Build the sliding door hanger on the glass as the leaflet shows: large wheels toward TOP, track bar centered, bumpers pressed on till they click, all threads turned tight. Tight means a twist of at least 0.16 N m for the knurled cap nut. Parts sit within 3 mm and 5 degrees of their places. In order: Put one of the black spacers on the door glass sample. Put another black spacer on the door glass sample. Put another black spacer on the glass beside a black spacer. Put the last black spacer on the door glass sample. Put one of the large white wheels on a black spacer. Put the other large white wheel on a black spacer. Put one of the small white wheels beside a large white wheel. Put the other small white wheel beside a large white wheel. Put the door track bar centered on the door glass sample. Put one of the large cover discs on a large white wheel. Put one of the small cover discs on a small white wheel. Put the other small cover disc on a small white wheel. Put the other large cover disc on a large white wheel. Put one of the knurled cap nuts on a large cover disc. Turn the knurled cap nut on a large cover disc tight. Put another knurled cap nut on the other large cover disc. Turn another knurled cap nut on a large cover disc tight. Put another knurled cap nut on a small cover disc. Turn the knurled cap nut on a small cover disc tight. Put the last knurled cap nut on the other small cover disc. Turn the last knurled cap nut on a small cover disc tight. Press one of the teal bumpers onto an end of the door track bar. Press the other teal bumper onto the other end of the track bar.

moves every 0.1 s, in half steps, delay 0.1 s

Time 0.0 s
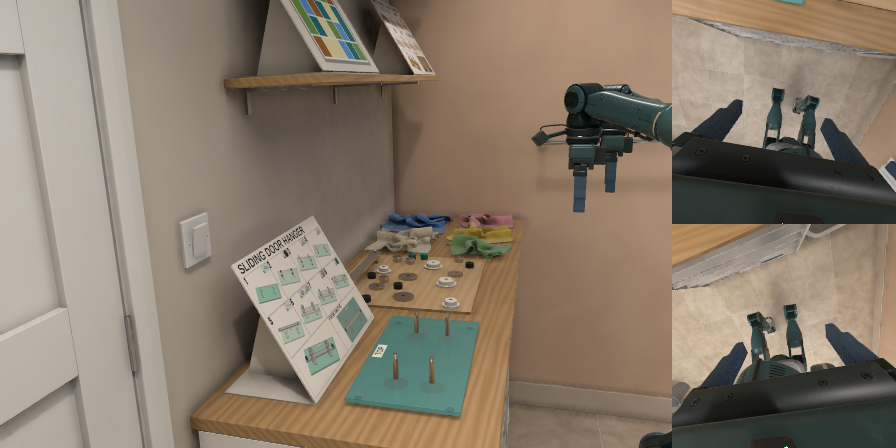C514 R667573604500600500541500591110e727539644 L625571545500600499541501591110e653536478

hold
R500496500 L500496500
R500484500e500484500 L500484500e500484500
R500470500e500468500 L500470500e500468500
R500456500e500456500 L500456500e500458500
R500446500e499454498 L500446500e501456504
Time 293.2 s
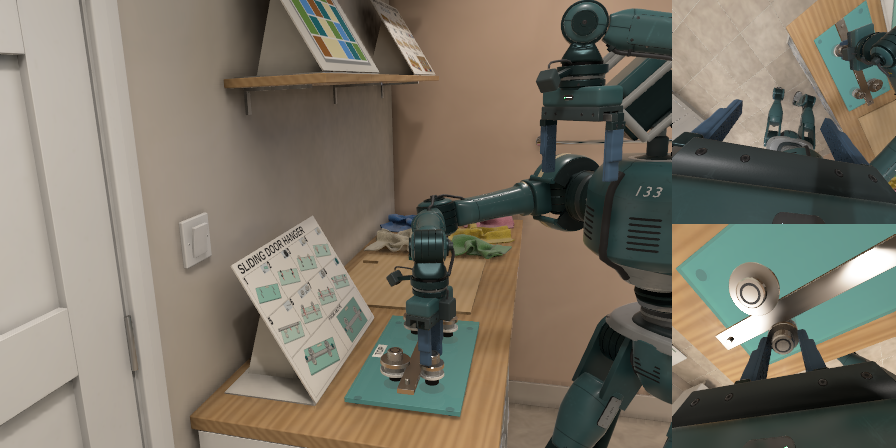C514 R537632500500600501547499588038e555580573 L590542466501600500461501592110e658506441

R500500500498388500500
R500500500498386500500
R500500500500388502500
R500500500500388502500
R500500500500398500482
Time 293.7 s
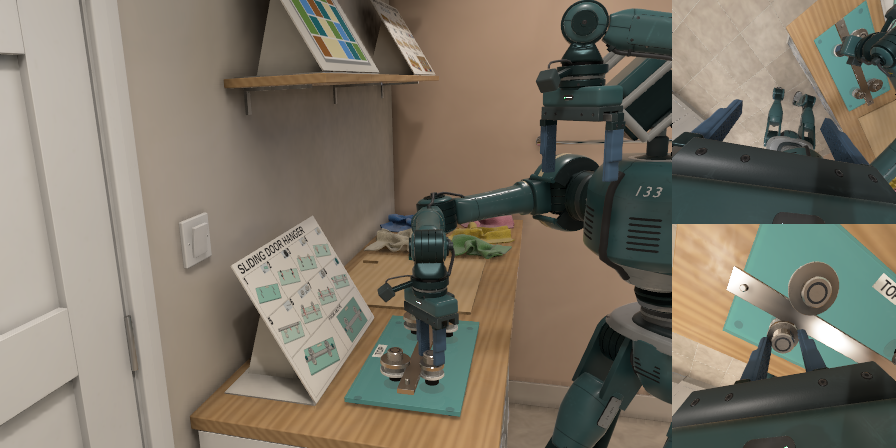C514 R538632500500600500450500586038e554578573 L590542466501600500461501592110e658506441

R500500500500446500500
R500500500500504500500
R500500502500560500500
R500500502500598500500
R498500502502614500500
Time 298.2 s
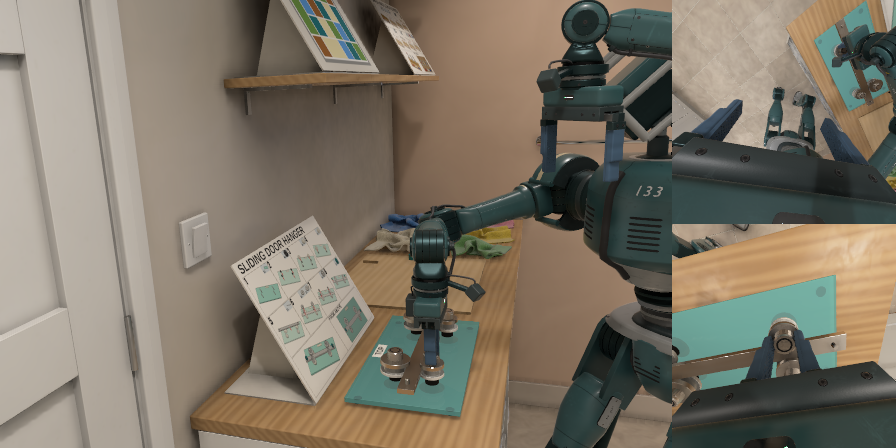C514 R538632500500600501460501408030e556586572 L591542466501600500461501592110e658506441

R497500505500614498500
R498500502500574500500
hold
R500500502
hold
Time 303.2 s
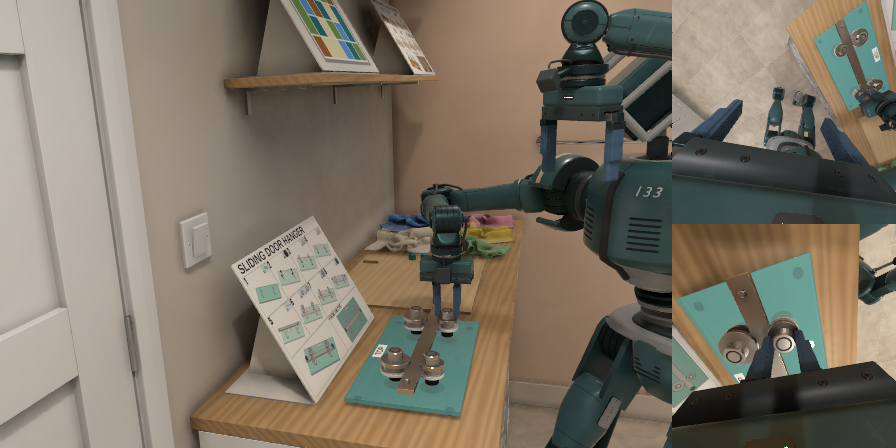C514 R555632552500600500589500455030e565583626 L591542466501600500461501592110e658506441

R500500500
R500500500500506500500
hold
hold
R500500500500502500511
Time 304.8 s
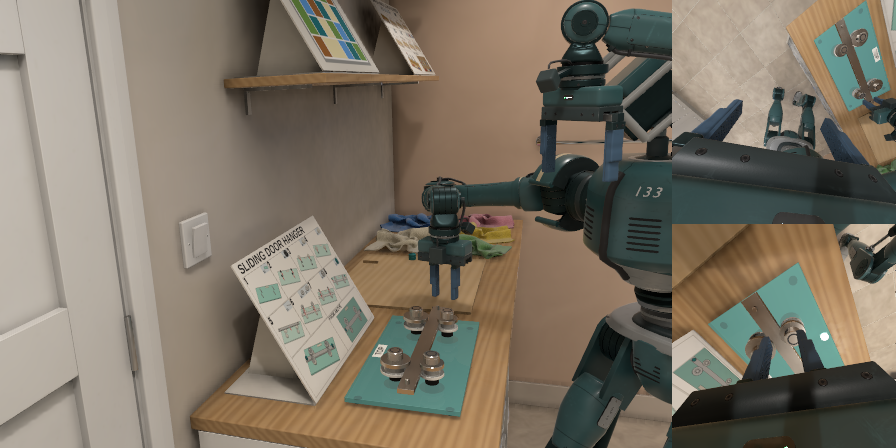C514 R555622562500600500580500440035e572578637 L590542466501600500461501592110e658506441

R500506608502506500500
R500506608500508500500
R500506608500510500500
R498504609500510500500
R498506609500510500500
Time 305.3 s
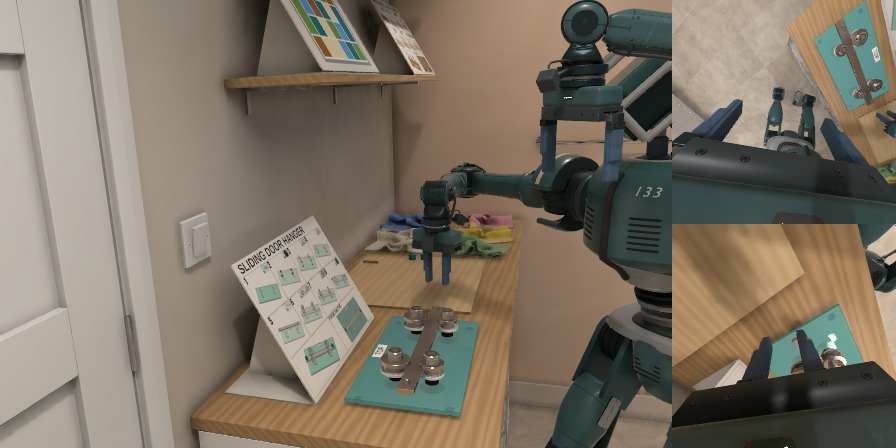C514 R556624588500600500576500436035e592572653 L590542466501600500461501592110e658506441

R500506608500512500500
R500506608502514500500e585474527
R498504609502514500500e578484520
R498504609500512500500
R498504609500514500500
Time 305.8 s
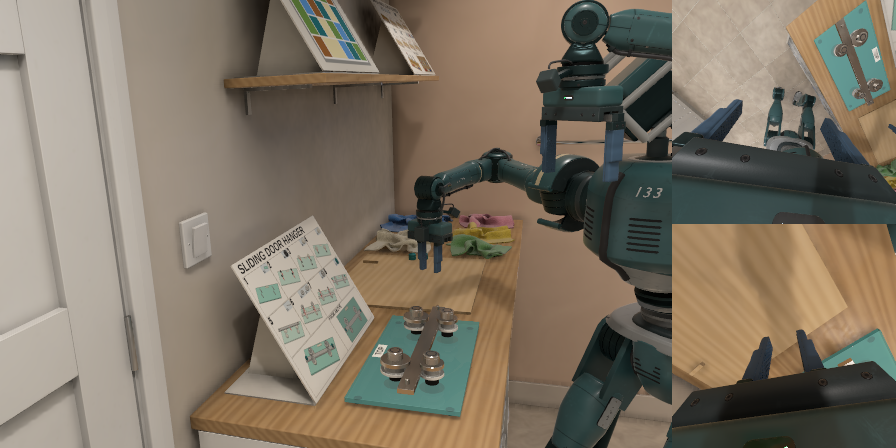C514 R557625616500600500569500428035e615564662 L590542466501600500461501592110e658506441

R500506608502514500500
R498506609502514502500
R499506611500514502500
R499504611500514500500e527498501
R500504608502514500500e516504501
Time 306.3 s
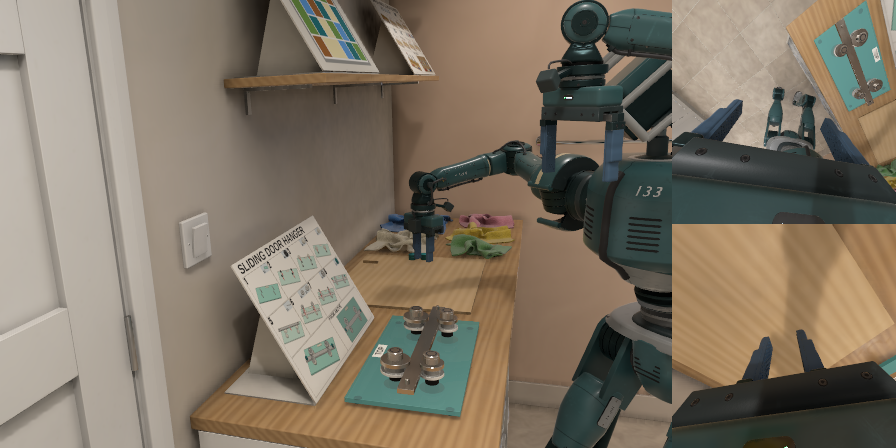C514 R558626648500600500558500419035e630560663 L590542466501600500461501592110e658506441

R498504609502512500500e508502500
R501506610500512500500e506504501
R500506608500512502500
R498506609502510502500
R498506609502508500500
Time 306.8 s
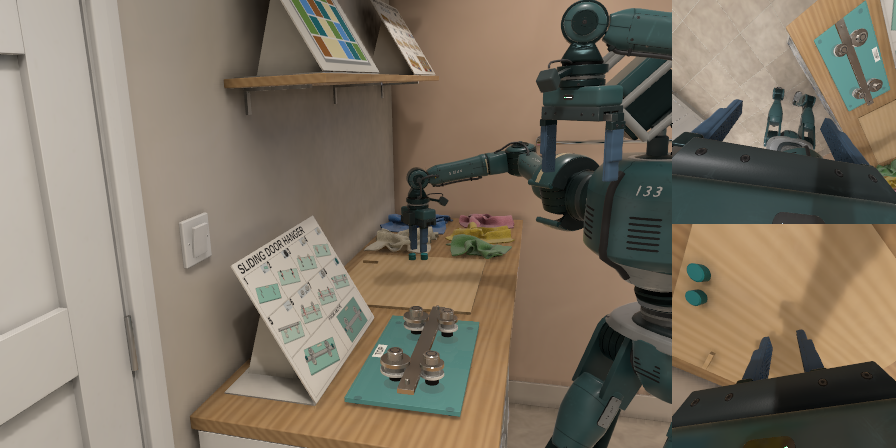C514 R558627673500600499550499413035e631561663 L590542466501600500461501592110e658506441

R498506607502508500500
R498504605502508500500
R498504598
R500504576502504502500
R499504551
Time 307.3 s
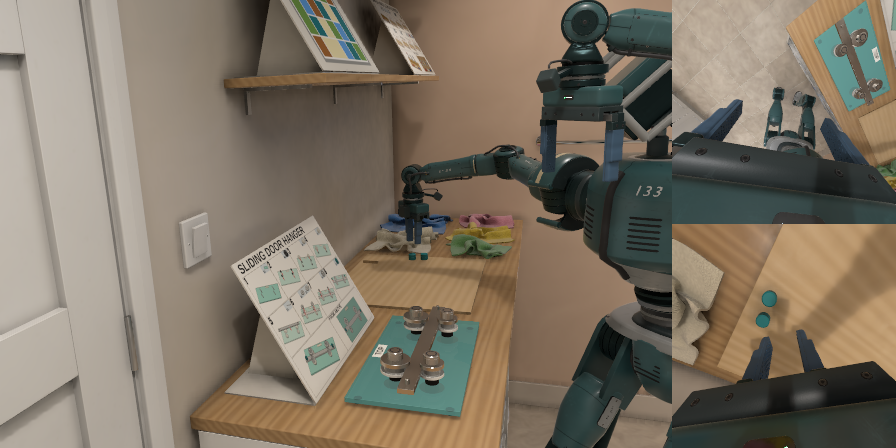C514 R559629701501600500544499410035e622563663 L590542466501600500461501592110e658506441

R498502527
R498500509500500500500
hold
R500500498
R500504498e502508502
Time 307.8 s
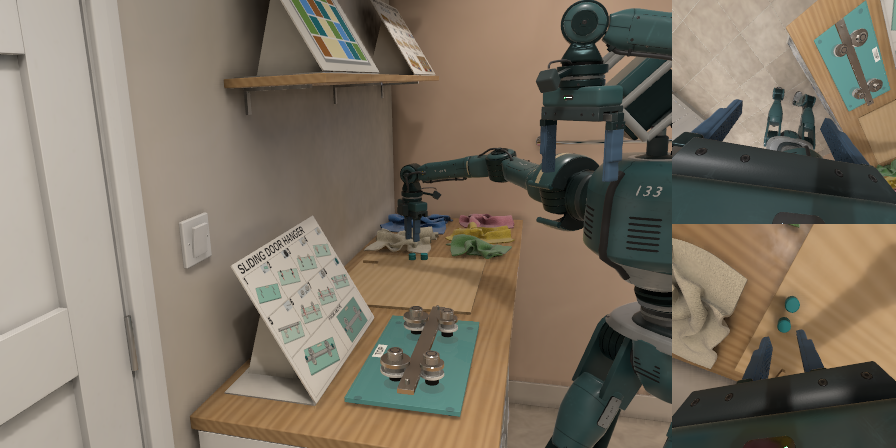C514 R559629708500600500543500410035e618565663 L590542466501600500461501592110e658506441

R498516500
R496530499
R496548499
R498558498
R498552500
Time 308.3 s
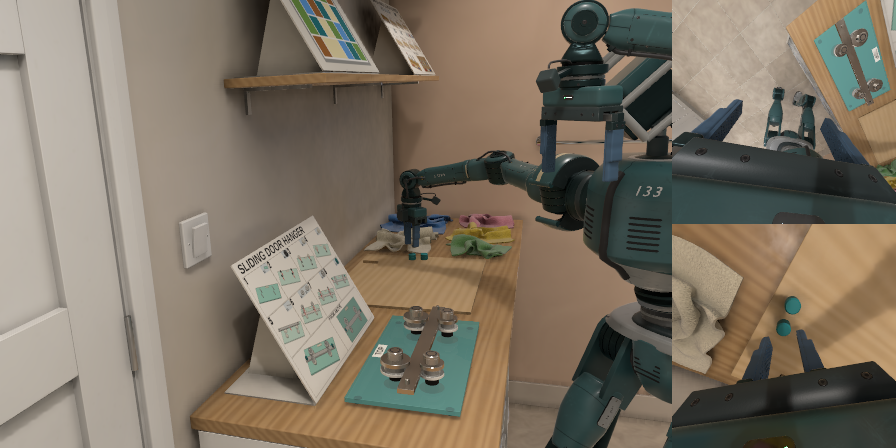C514 R559635708500600500543500410035e617567662 L590542466501600500461501592110e658506441

R500540500
R500524500
R500512500
hold
hold
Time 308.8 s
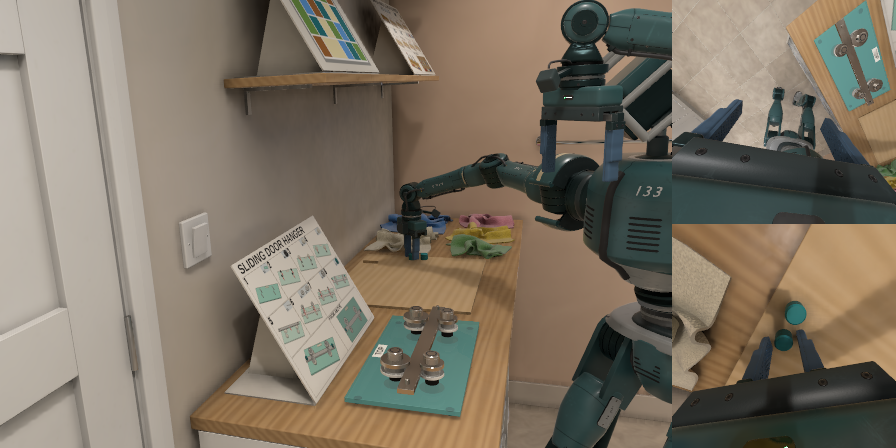C514 R558644708500600500543500410035e614568662 L590542466501600500461501592110e658506441

hold
R500500500500500500479
hold
hold
hold
hold
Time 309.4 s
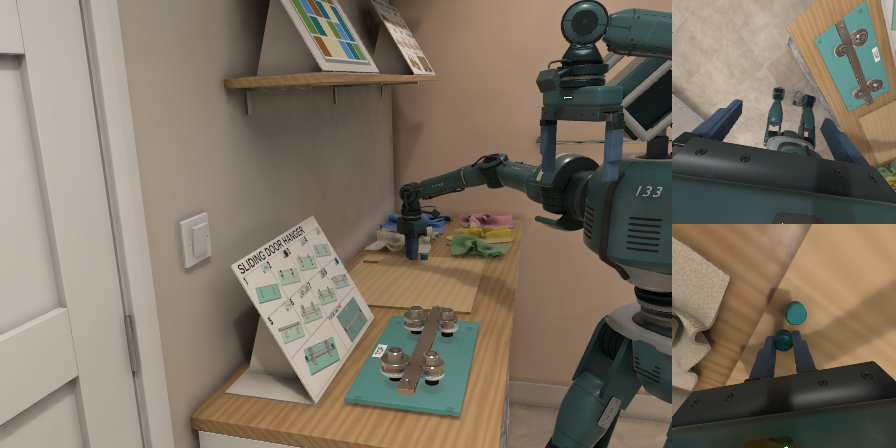C514 R558644708500600500543500410023e614568662 L590542466501600500461501592110e658506441

hold
R500490500
R500472500
R500454492
R499442478
R494446454e536488507
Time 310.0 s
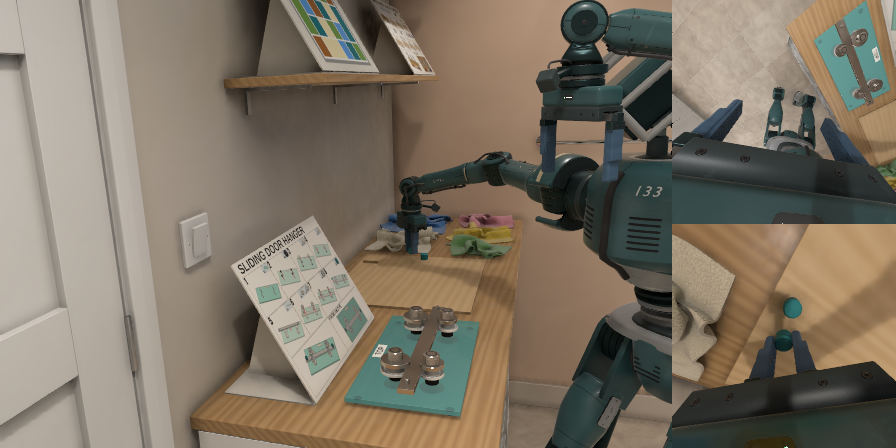C514 R558636706500600500543500410023e617566663 L590542466501600500461501592110e658506441

R490466422500498498500
R487484399500496498500
R486492386500496498500
R486494384498494500500
R486494384498492500500
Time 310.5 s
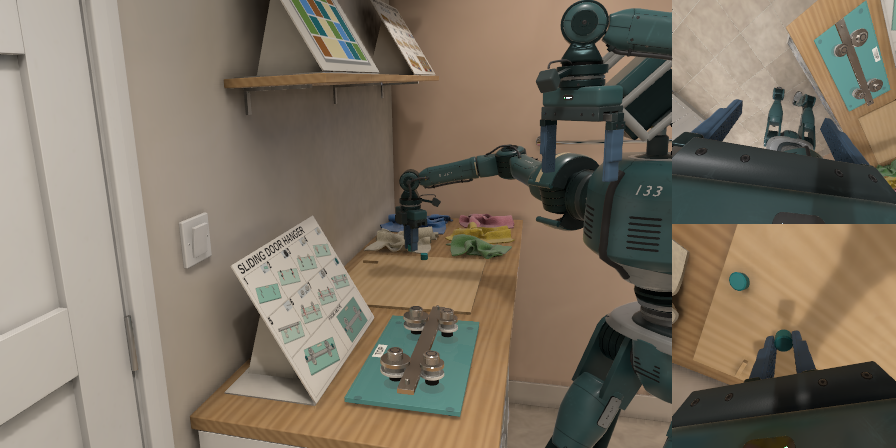C514 R555631684500600501545501411023e625563663 L590542466501600500461501592110e658506441

R486494386498492500500e500502500
R484494387498490498500
R484494385498488498500
R486494384498488500500
R486494386498488500500
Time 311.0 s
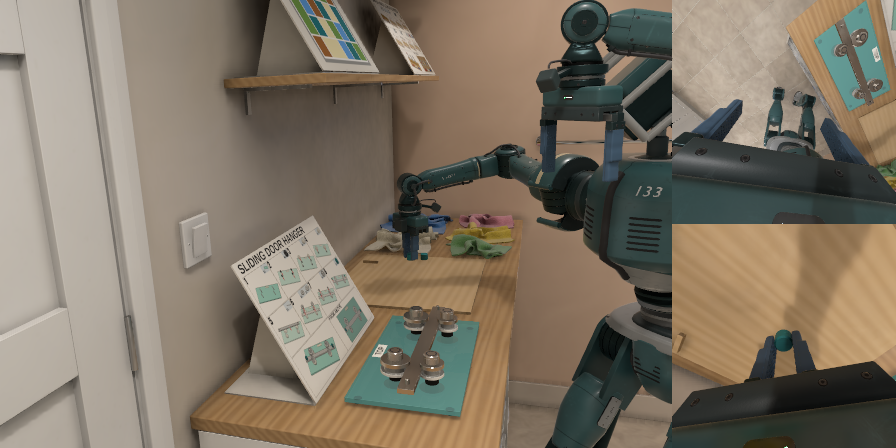C514 R549629651500600501554501416023e622562663 L590542466501600500461501592110e658506441

R486492386500486498500
R484492387500486498500
R484494387498486500500
R487494388498484500500
R487492388500484500500
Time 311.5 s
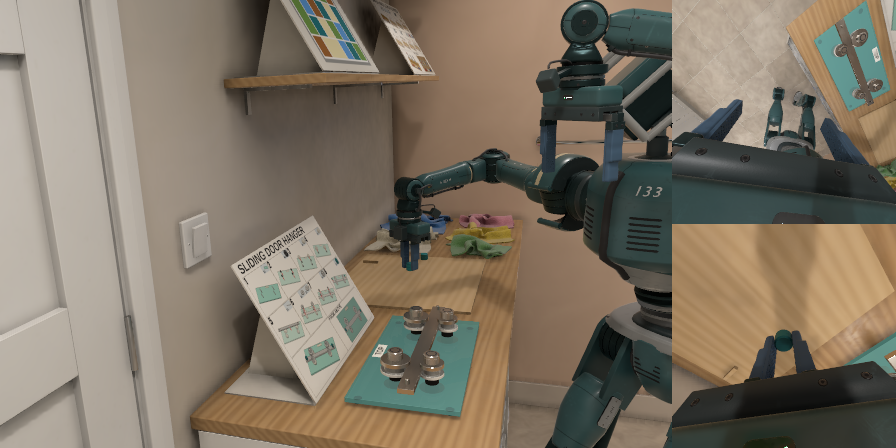C514 R545627622500600500564500423023e608566660 L590542466501600500461501592110e658506441

R484492387500484500500
R484494387500482500500
R485494389500482500500
R486492386498482500500
R486492386498484500500e418520440
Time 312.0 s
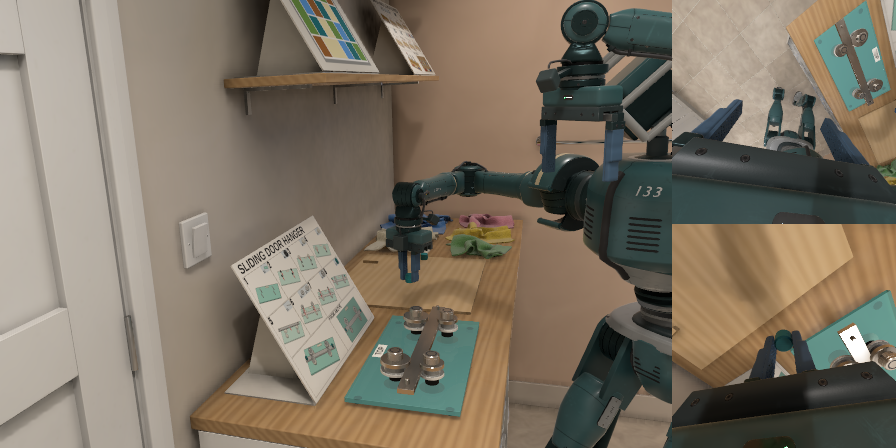C514 R541625595500600501574500433023e591572653 L590542466501600500461501592110e658506441

R484494387500484500500e418514429
R484496387500484500500
R487498388498484500500
R487500388498484500500
R485500389500484500500
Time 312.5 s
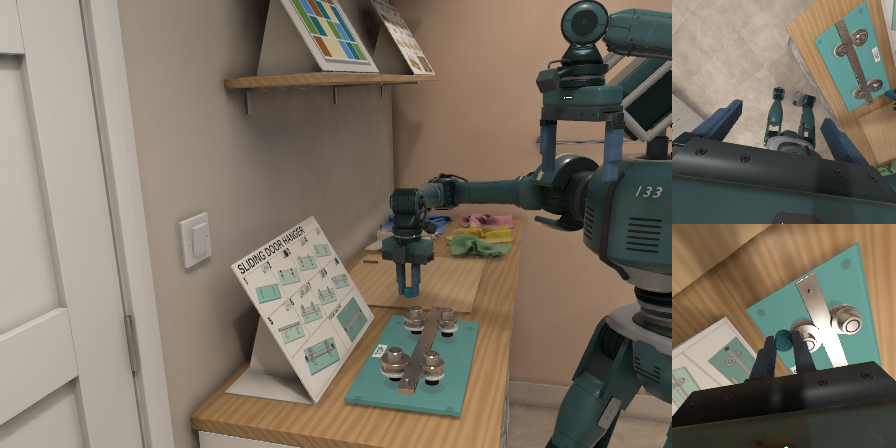C514 R536624565500600500583500445023e570577634 L590542466501600500461501592110e658506441

R484500387500484500500
R484500387498486500500
R484500387498486500500
R486500386500488500500
R486500386500488502500
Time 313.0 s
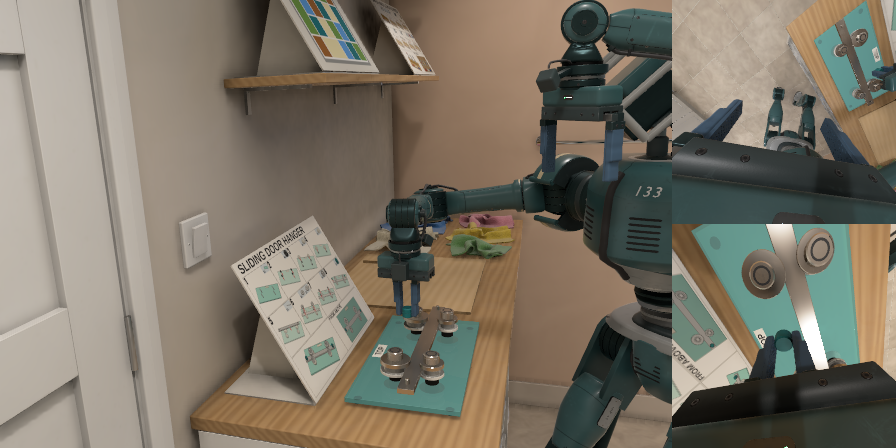C514 R531624536501600500590499457023e557580608 L590542466501600500461501592110e658506441

R484500387498488502500
R484500387498490500500
R484500387498492500500
R483500389498492502500
R483500391498494502500
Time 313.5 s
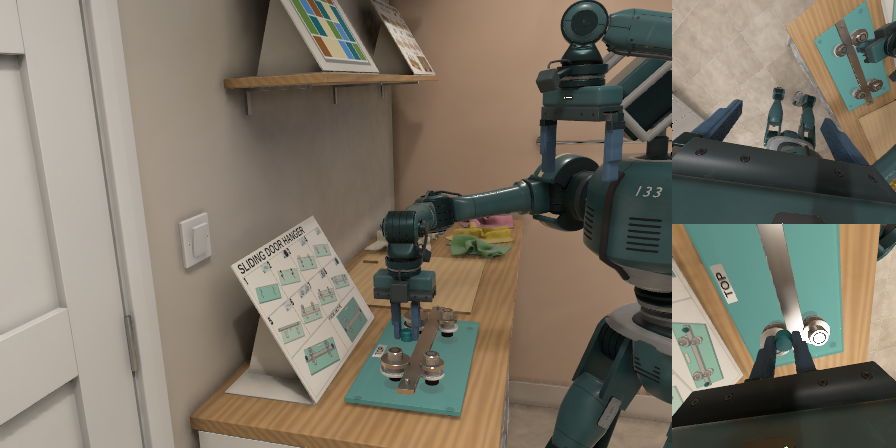C514 R527624506501600500594499465023e554578578 L590542466501600500461501592110e658506441

R486500405498496502500
R490502431
R492502461
R495500485
R497500496500498500500
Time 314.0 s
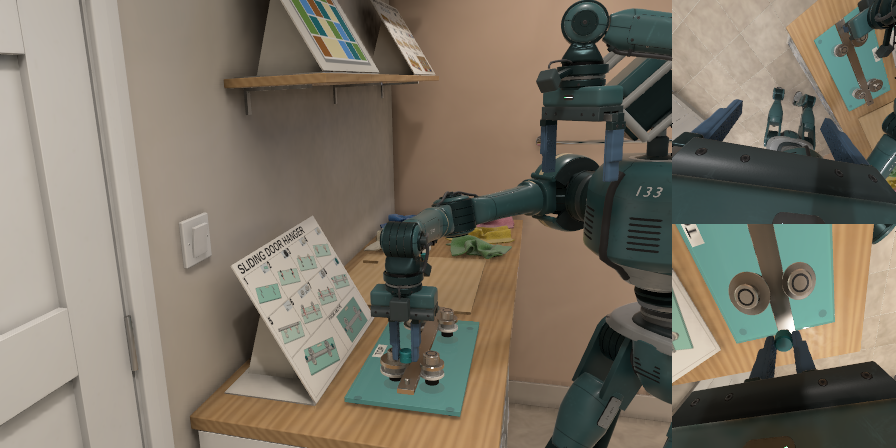C514 R524625488500600500594500467023e560575553 L590542466501600500461501592110e658506441

hold
hold
hold
R500510498
R501522494
R502530489
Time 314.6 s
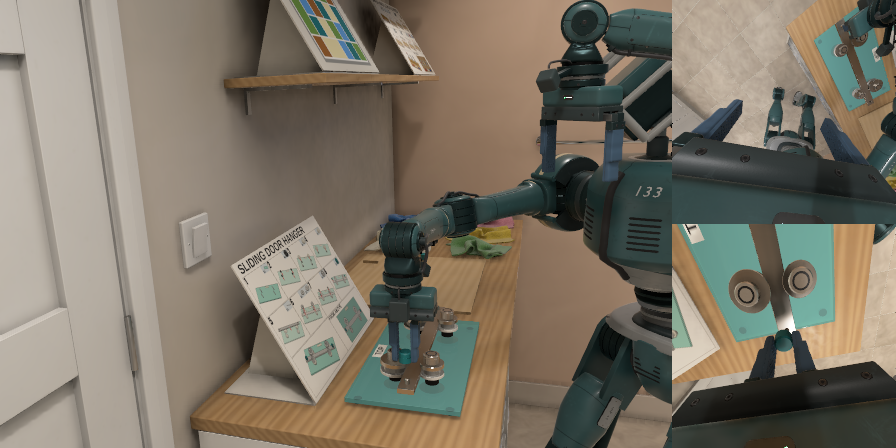C514 R524626487500600500595500468023e561576552 L590542466501600500461501592110e658506441

R502528489
R501522494
R500518498
R500516500
R500518500
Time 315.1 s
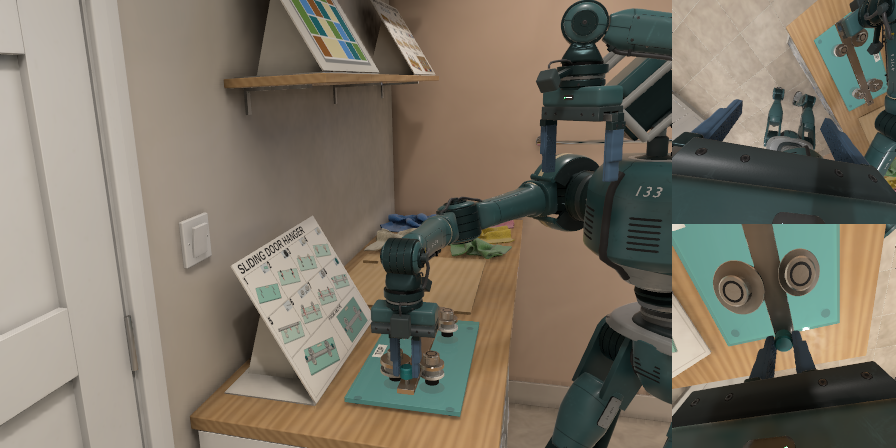C514 R524632486500600500595500468023e562578550 L590542466501600500461501592110e658506441

R500520500500502500500
R500520500
R500520500
R500524502
R500526502
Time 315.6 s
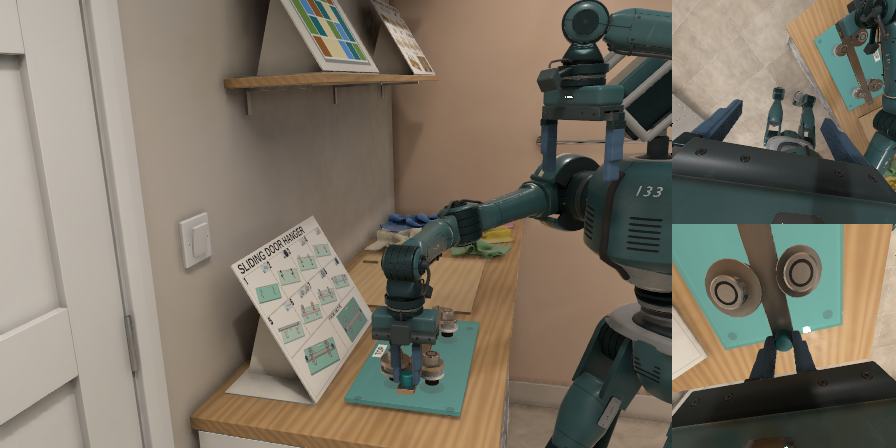C514 R524634486500600500595500467023e563579550 L591542466501600500461501592110e658506441

R500522502
R500512502
R500502502
R500496502
R500490502
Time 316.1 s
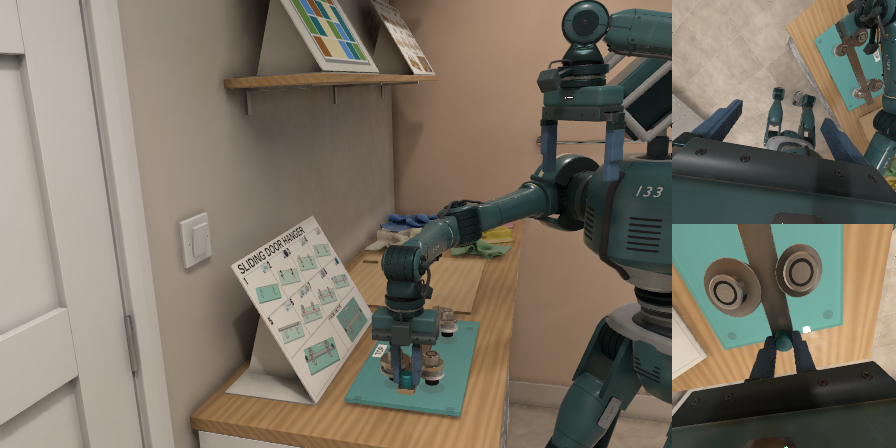C514 R524634485500600500595500467023e562579550 L591542466501600500461501592110e658506441

hold
hold
hold
R500500502
R500506502500500500511
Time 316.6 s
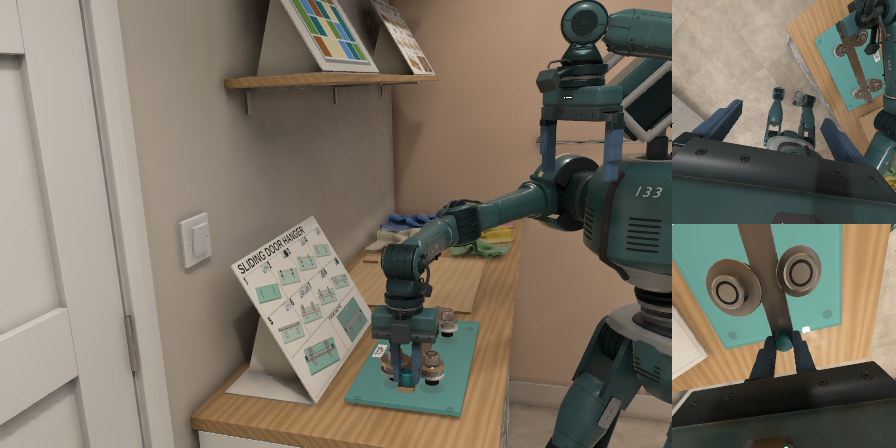C514 R524634486500600500595500467023e562579550 L590542466501600500461501592110e658506441

hold
R500504500
hold
R500498500
R500482500
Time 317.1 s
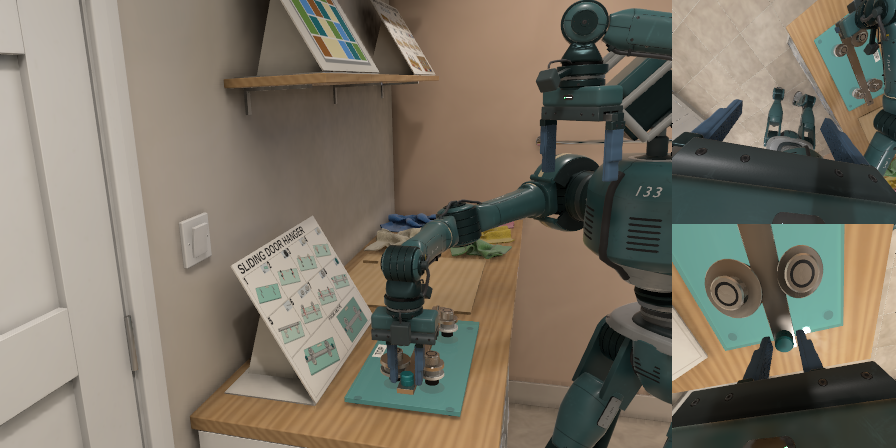C514 R524635486500600500595500467034e562579550 L590542466501600500461501592110e658506441

R500464502
R502448510
R503440524
R509456551
R515480579
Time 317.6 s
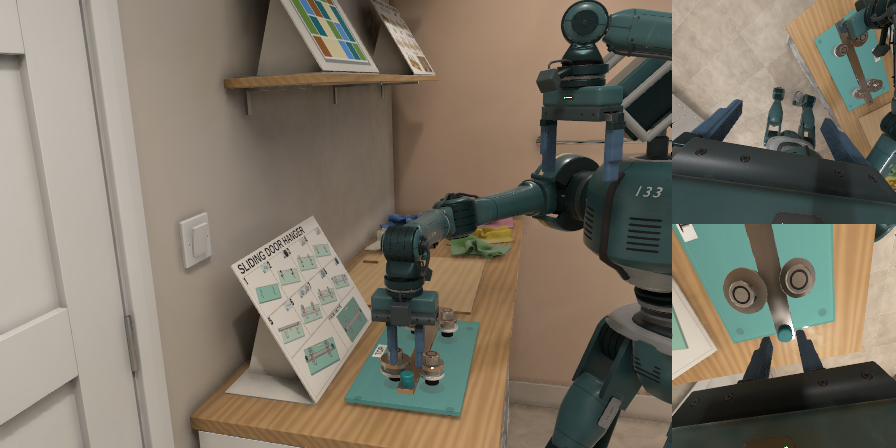C514 R525623489500600500595500467034e558574558 L590542466501600500461501592110e658506441

R519498600
R519504608
R520506612
R522506612
R521504610
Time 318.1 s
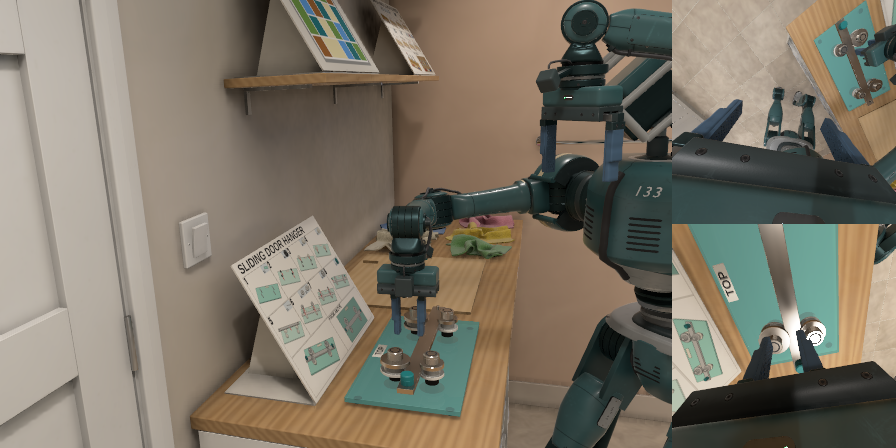C514 R529622512499600499595500467034e553577583 L590542466501600500461500592110e658506441

R519504610
R519506610
R519506608
R521506608
R521504608
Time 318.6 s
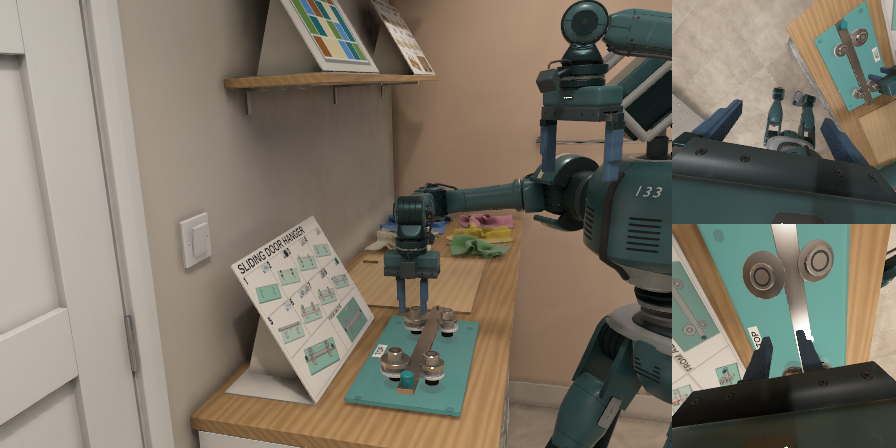C514 R535623541500600499594500467034e558579612 L590542466501600500461501592110e658506441

R519504610502500500500
R519506610
R519504608
R519504608
R519504608
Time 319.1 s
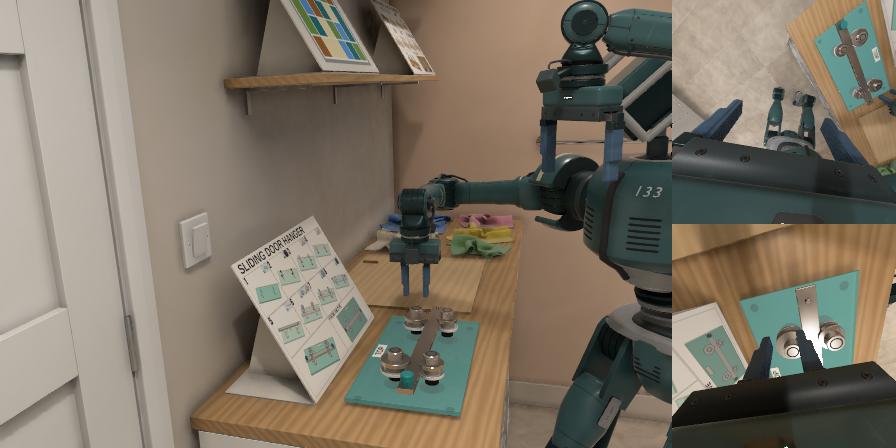C514 R541624572500600500595500467034e576576641 L590542466501600500461501592110e658506441

R521504610
R519504610
R519504608
R519504608
R519504608
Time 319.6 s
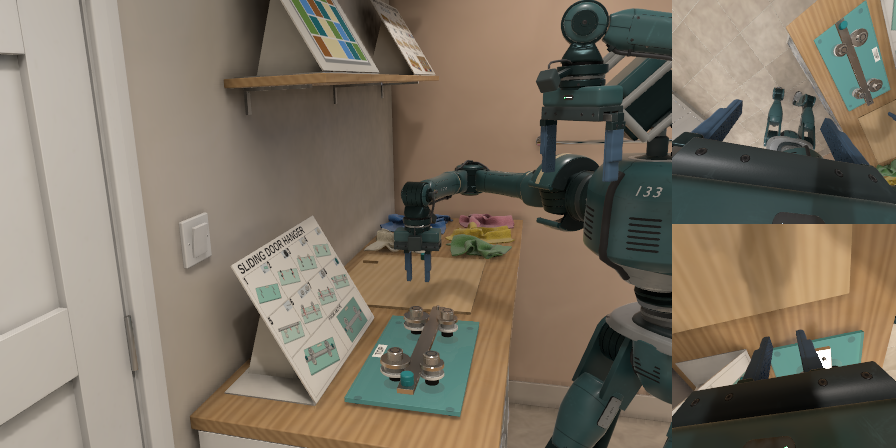C514 R547625598500600500595500467034e595571655 L590542466501600500461501592110e658506441

R519504608
R519504608e583478524
R517504611e582484520
R516502607500500502500
R519502608
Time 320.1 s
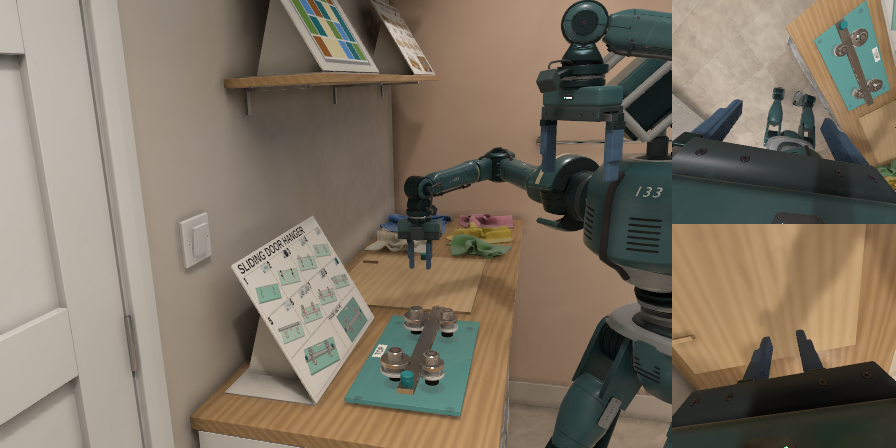C514 R552626626500600500595499468034e617564662 L590542466501600500461501592110e658506441

R519504608
R519504608
R519504608e537496500
R519504610e531498500
R519504608e522500499
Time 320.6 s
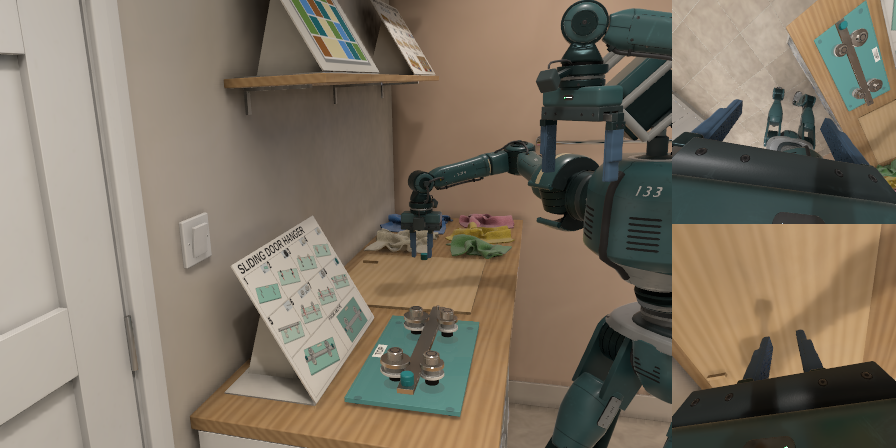C514 R558627655500600499595500468034e632560663 L590542466501600500461501592110e658506441

R519504608502500500500e512500499
R517502609e508506500
R519504608
R519504608
R518504605
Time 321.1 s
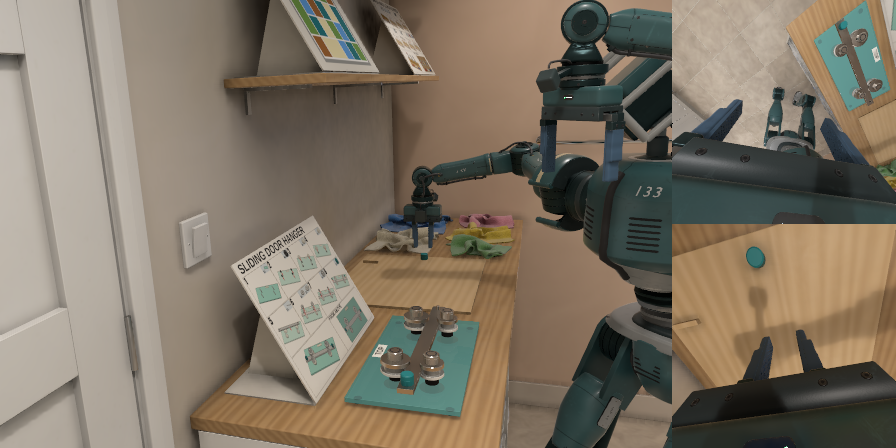C514 R564628684500600499595499467034e635561663 L590542466501600500461501592110e658506441

R515502599502500502500
R512502577
R509502551
R503500526
R500500508
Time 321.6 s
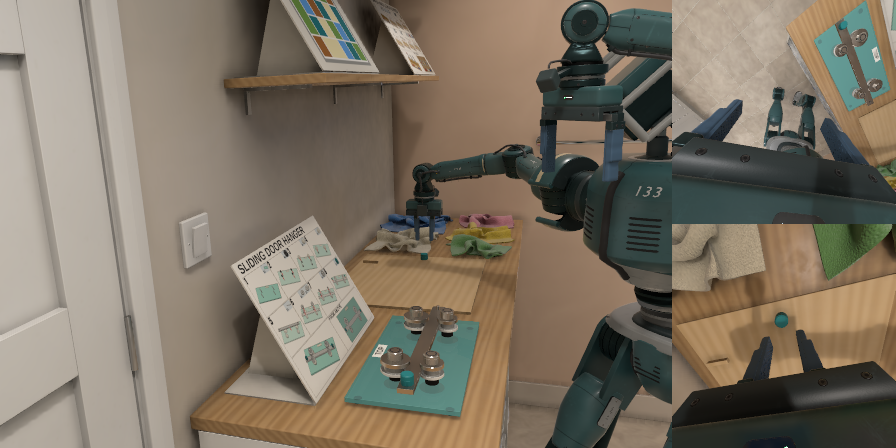C514 R569629706500600500595500468034e630563663 L590542466501600500461501592110e658506441

hold
hold
R500516500
R498534498e496512501
R498552498e494520501
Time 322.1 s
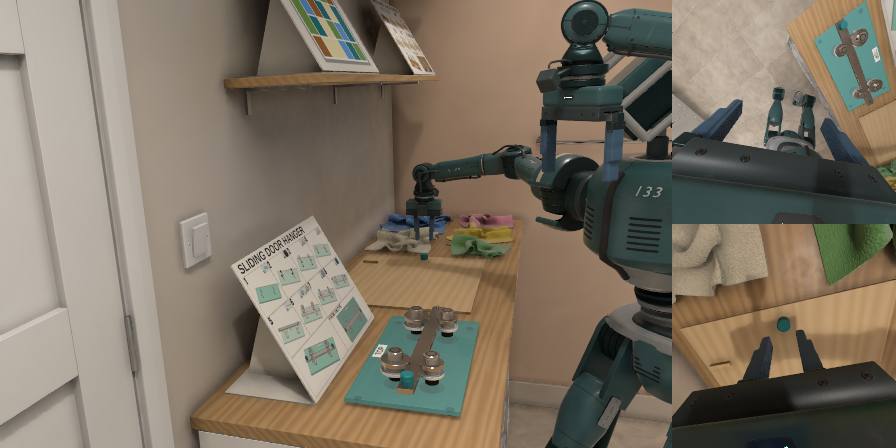C514 R569630707500600500595500467034e629563663 L591542466501600500461501592110e658506441

R498558498
R498554498
R500542500
R500524502
R500512500
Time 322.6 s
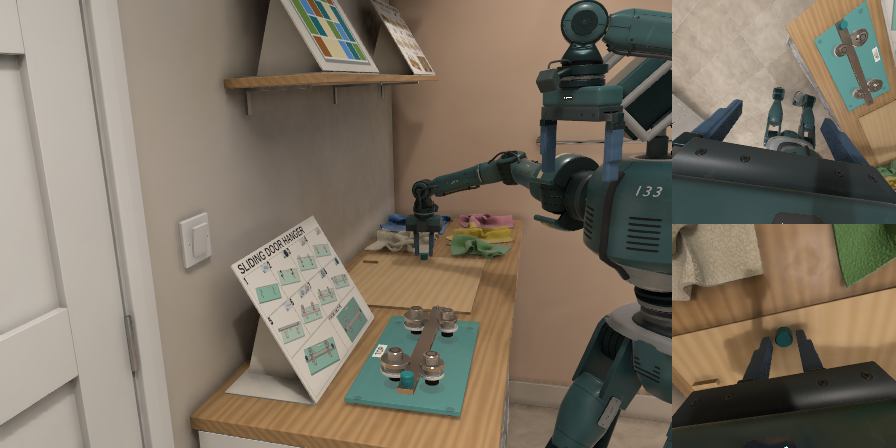C514 R569644706500600500595500468034e626567664 L590542466501600500461501592110e658506441

hold
hold
hold
R500500500500500500480
hold
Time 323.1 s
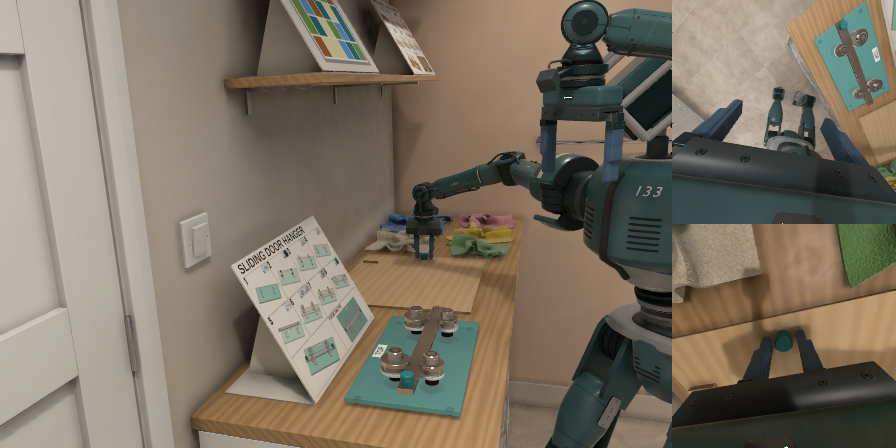C514 R569645706500600500595500468033e626567664 L590542466501600500461501592110e658506441

hold
hold
R500490500
R500472500
R501454494
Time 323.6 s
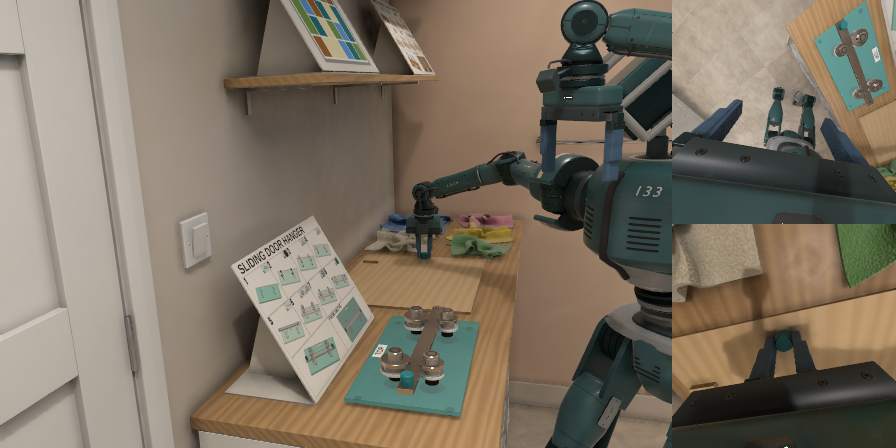C514 R568643706500600500595500468023e626567664 L590542466501600500461501592110e658506441

R498442482
R497446456
R494466424500500498500e535484499
R492484402e533492499
R491492391
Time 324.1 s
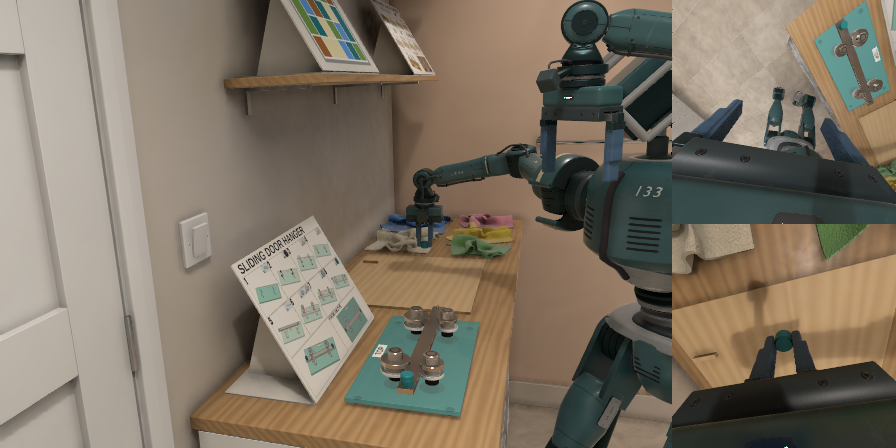C514 R567631692501600501595500468023e634562663 L591542466501600500461501592110e658506441

R491494388
R491494388
R490494386
R491494388e494498499
R491494388e486506501
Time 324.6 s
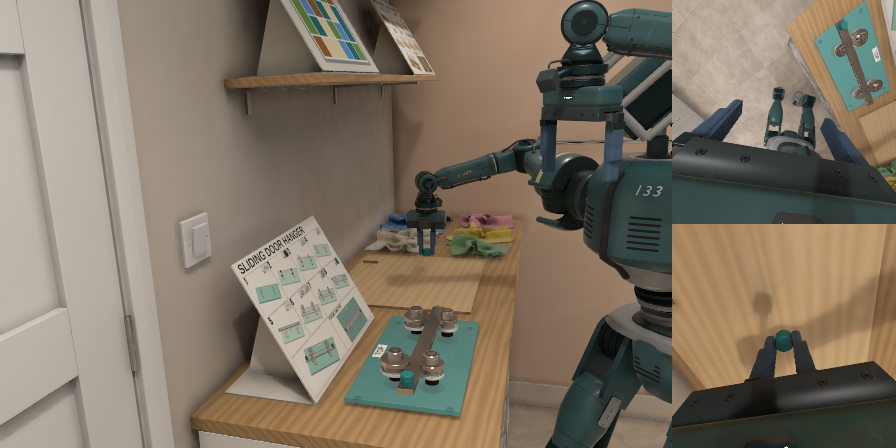C514 R564630666500600501595500467023e637559663 L590542466501600500461501592110e658506441

R491494389e480508502
R491494388
R491494388498500498500
R491494388
R491494389
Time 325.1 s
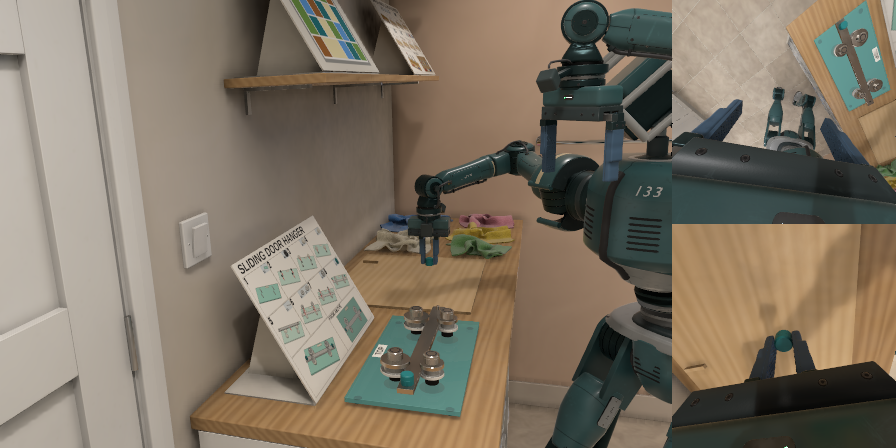C514 R561628637500600501595500467023e630560663 L590542466501600500461501592110e658506441

R491492388
R491492388
R491494389
R491494391
R491494389
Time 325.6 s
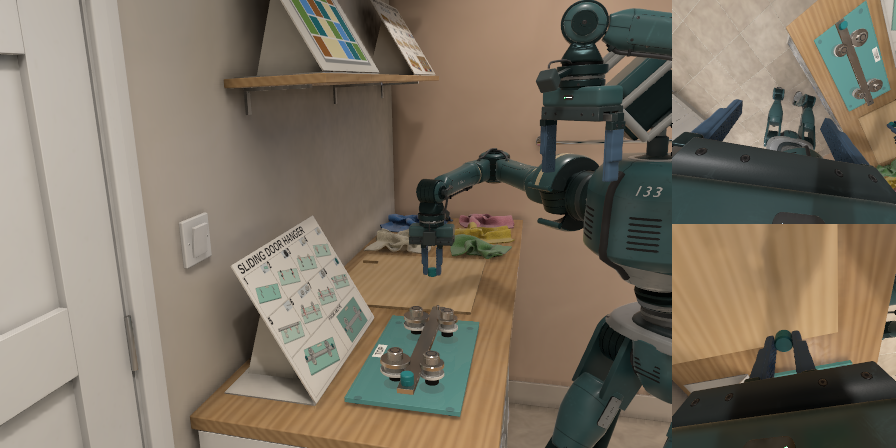C514 R557626605500600501595500467023e607566660 L590542466501600500461501592110e658506441

R491492389
R489492390
R490492396e406530440
R493496409e420520439
R494496434
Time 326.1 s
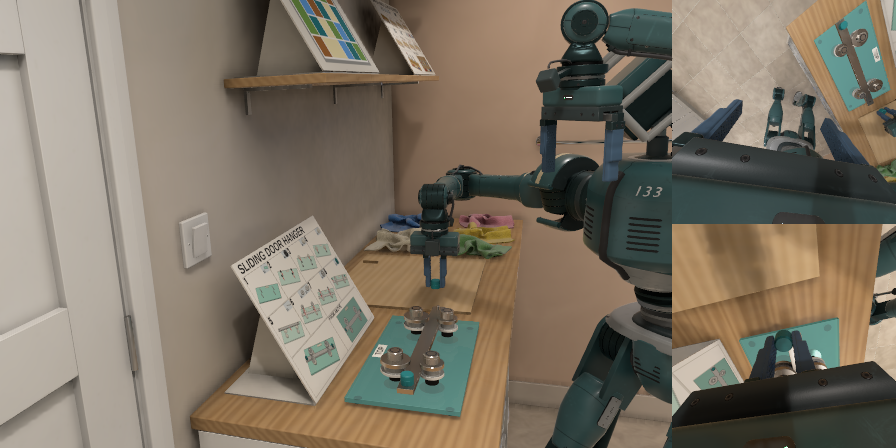C514 R554624577500600501595500467023e581575646 L590542466501600500461501592110e658506441

R496498462
R499498484
hold
hold
R500512500
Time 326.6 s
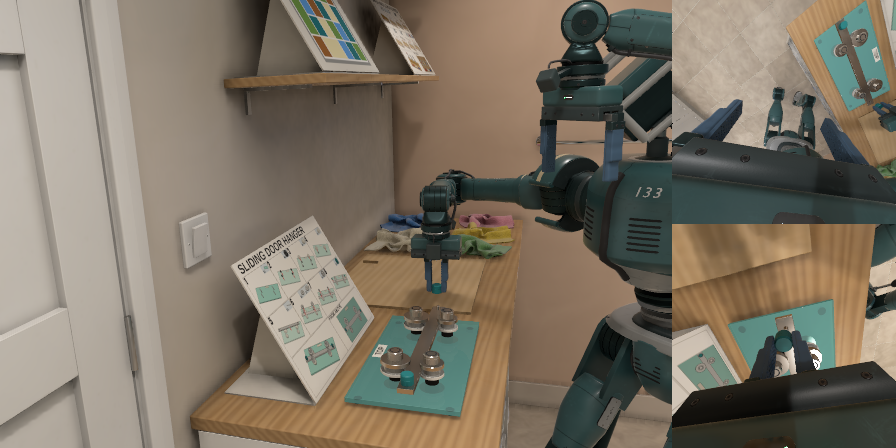C514 R553624572500600500595500467023e577576642 L590542466501600500461501592110e658506442

R501524496
R503530493
R503528493
R501524496
R500518498
